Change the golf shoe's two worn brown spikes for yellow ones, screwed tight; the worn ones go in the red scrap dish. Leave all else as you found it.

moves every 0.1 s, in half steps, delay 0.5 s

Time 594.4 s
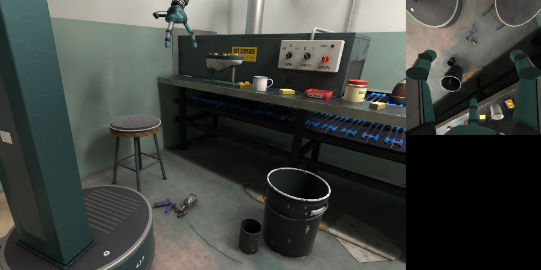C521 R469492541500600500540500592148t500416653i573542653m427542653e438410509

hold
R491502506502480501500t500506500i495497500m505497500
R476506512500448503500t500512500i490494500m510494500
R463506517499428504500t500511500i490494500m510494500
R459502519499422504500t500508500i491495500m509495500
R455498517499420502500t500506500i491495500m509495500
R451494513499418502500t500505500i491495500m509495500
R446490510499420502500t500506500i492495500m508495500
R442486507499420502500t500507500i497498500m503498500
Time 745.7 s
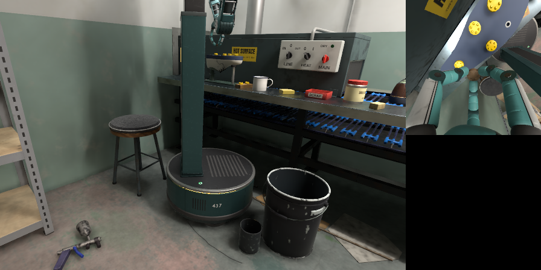C521 R524488668499600500450500414023t500481652i517510651m483510652e529466596

R584528413500544500500i492495496m508494496
R584532413500544500500i492495496m508494496
R581534413500546500500i492494496m508494496
R581536413498546499500m508494496
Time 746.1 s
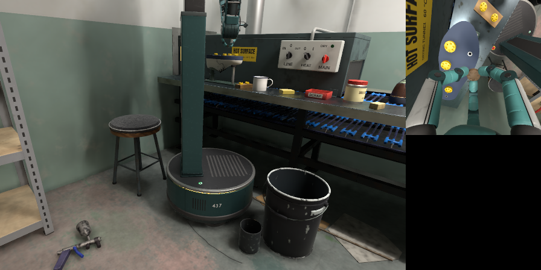C521 R544489645494600503422497438023t500481652i517510651m483510652e535472581

R581538413500546497500m508494496
R581540413501548498500m508494496
R581540413502548497500i492494496m508494496
R581540413504548495500i492494496m508494496
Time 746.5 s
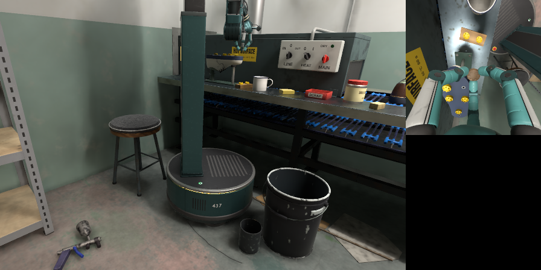C521 R562495626493600506406495466023t500481652i517510651m483510652e536474564

R579542414504548495500i492494496m508494496
R579544414506548495500i492494496m508494496
R577544413508546493500i492494496m508493496
R575546411508546493500i492494496m508493496
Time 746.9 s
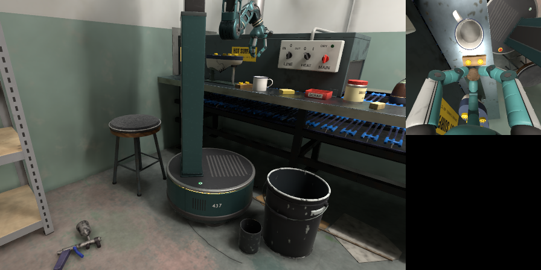C521 R577502610495600508400495495023t500481652i517510651m483510652e531473554

R575546411509546492500i492494496m508493496
R578546411512546491500i492494496m508493496
R580544412513546492500i492494496m508493496
R586538417513548492500i492494496m508493496
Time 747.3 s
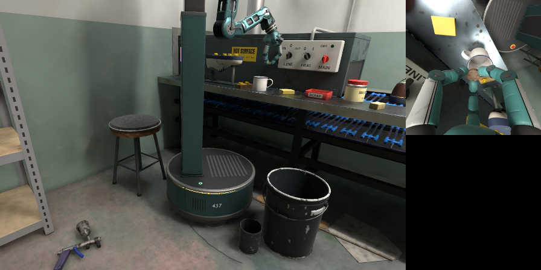C521 R593510592500599512405496530023t500481652i517510651m483510652e525473555

R591530423514548495500i492494496m508493496
R596520434514544498500i492494496m508493496
R596510447512540501500i492494496m508493496
R588502465509532502500i492494496m508493496
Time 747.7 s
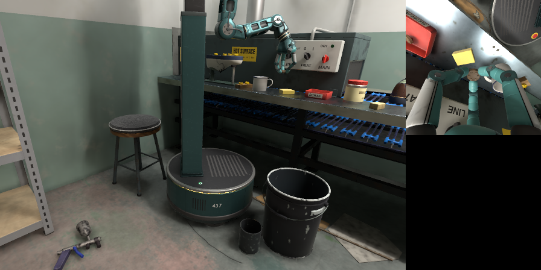C521 R609520573509598519420496560023t500481652i517510651m483510652e527474560

R574500480508526503500i492494496m508493496
R555506493505518504500i492494496m508493496
R537512500502512501500i492494496m508493496
R518510503i492494496m508493496
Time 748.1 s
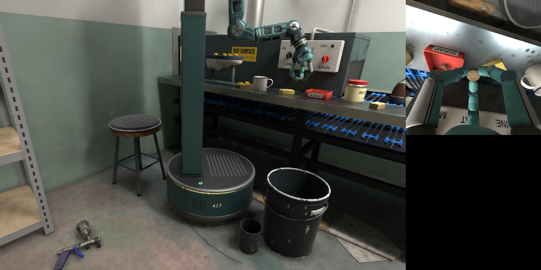C521 R630528555521595525448489585023t500481652i517510651m483510652e544474561

Ri492494496m508493496
R500498500500500500500i492494496m508493496
Ri492494496m508493496
R502502501i492494496m508493496
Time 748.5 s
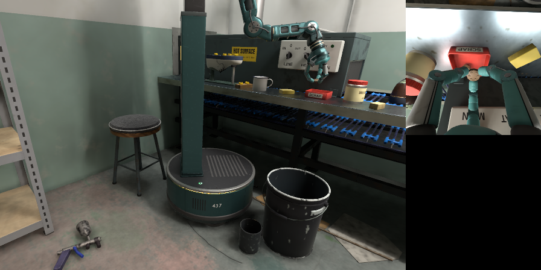C521 R645528550524593527465482592023t500481652i517510651m483510652e561470558

R505514504i492494496m508493496
R508528509i492494496m508493496
R509536512i492494496m508493496
R509538512i492494496m508493496
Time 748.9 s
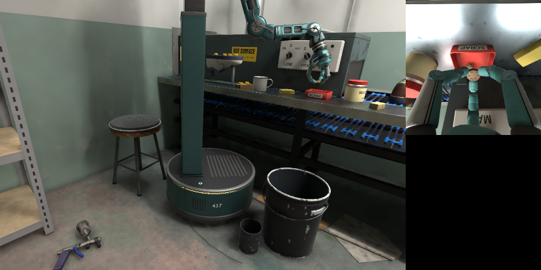C521 R649530550524593526468482593023t500481652i517510651m483510652e564469558

R510536510i492494496m508493496
R508530509i492494496m507493496
R505522506i492494496m507493496
R504516505t500505498i494495497m506494497
